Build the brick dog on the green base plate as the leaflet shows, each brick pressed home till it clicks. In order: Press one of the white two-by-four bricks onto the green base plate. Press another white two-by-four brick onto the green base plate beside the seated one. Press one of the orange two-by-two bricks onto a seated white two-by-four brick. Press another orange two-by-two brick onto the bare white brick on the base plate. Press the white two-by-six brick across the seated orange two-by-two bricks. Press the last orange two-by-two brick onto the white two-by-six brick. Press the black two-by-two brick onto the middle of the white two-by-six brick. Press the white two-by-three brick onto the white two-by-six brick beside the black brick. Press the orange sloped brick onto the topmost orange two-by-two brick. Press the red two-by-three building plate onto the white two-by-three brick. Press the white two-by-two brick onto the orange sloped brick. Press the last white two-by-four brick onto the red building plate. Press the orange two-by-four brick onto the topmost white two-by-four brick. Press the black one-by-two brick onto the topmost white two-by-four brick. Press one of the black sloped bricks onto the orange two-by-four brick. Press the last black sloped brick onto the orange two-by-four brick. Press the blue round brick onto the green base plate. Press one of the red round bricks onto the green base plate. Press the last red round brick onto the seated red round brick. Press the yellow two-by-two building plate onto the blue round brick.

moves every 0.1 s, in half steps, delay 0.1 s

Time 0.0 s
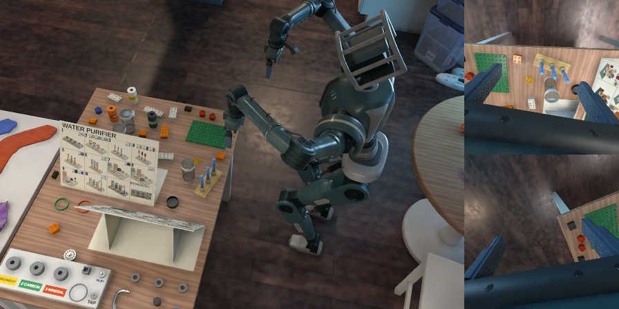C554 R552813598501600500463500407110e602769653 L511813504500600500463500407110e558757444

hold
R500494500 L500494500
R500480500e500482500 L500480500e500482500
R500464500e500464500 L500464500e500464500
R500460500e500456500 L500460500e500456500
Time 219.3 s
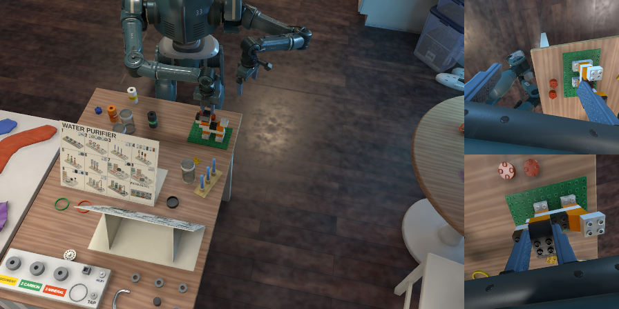C554 R482853567500600502598500478031e409800581 L524830587500600500445500416110e581797630

R499520499
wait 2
R499510499501500501511
R499504499
R500502500
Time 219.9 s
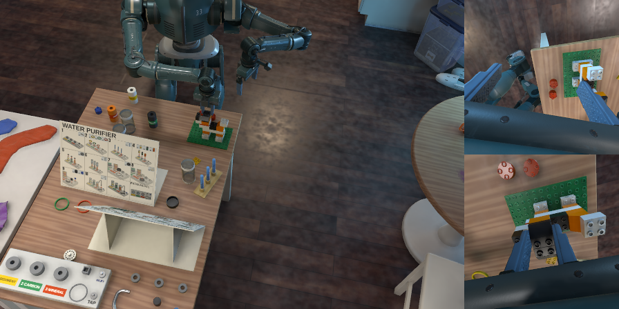C554 R482854567500600501598500478031e409800581 L524830587500600500445500416110e581797630

hold
hold
hold
hold
hold
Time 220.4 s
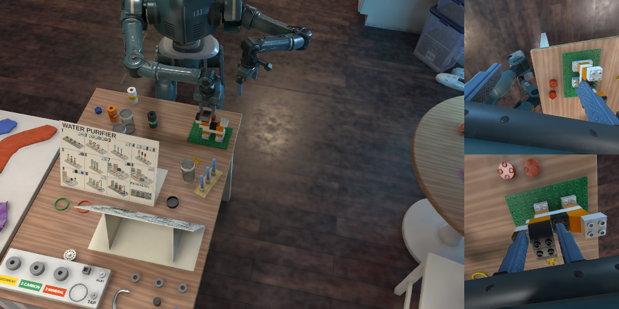C554 R482854567499600502598501478042e409800581 L524830586500600500446500416110e581797630

R497474500
R492450503500506500500
R461446519499528499500
R427462537497550500500
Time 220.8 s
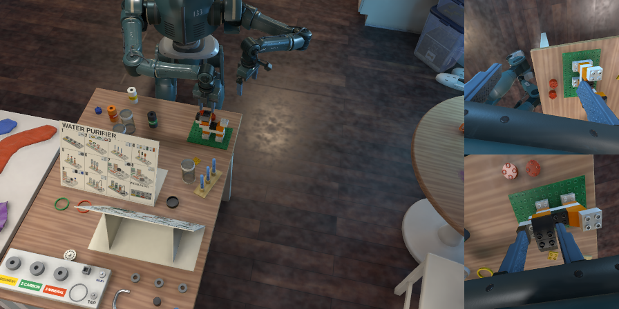C554 R480847567500600502597501475042e408797581 L524830586500600500445500416110e581797630

R401486548497566500500
R394506553499574499500
R393520554499576499500
R391526553500574500500
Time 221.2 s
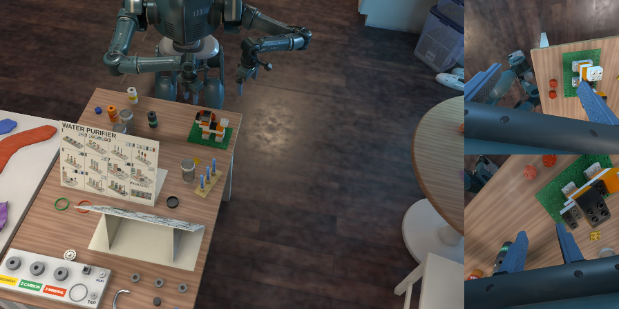C554 R460845577501600499574499433042e389797580 L524830586500600500445500416110e581797630

R391528553500574500500
R391526553499576499500
R389526549499576499500
R389528543499576499500
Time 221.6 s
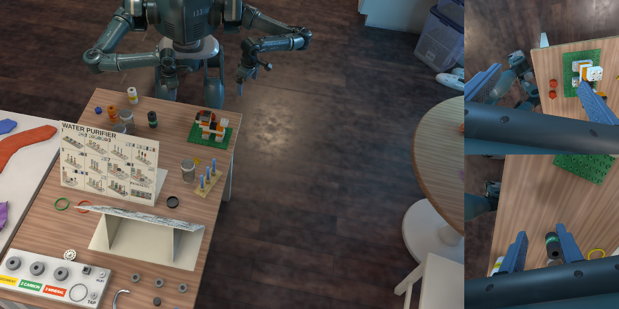C554 R438850588500600496529496404042e366802587 L524830586500600500445500416110e582797630

R388528529497576497500
R388528515497576497500
R386526495498576496500
R384526482498574496500
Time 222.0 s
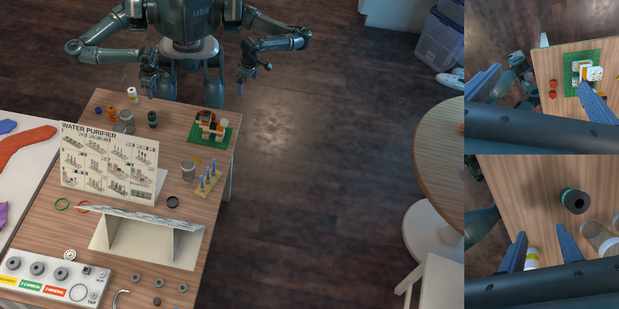C554 R414856593500600494475494403042e343804603 L524830586500600500445500416110e582797630

R381524483497572495500
R378524493496570496500
R379524507496570496500
R379524515497572495500
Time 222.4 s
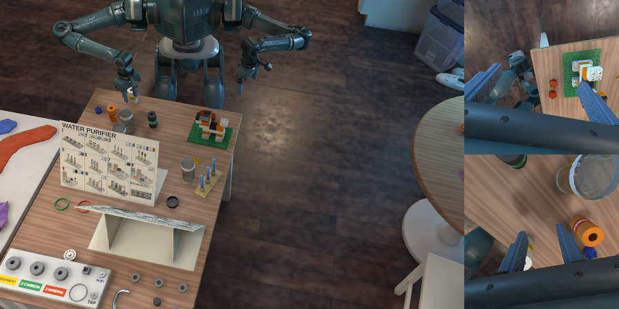C554 R389861591499600492429494430042e325800627 L524830586500600500445500416110e582797630

R382524518497572495500
R385526515497572495500
R384532506497572492500
R391536499497568492500
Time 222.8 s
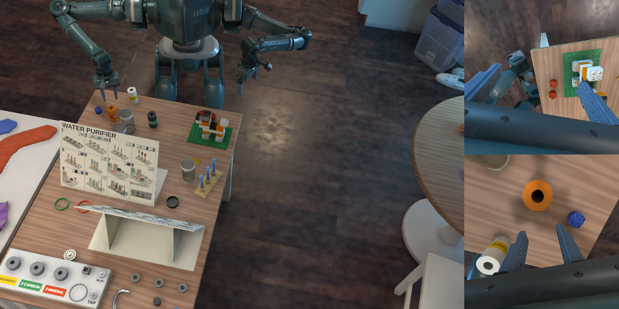C554 R365866594499599490403496475042e319791652 L524830586500600500446500416110e582797630

R419542497497550495500
R455544497499528499500
R480530498
R496510499500502500500
